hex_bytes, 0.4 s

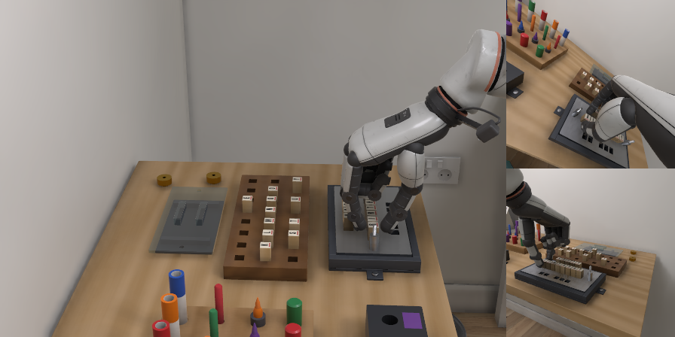R 175 585 999, -7 100 2, -99 -7 11, 7, tips 21 46 177, 22 87 179, 9 61 105, -14 58 92, -30 56 85. Base. Camera 642, -1 44 90, 100 2 0

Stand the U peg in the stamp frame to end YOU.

73594968B800800800F2D8008008008008008008008008008017F2812800800800800800800
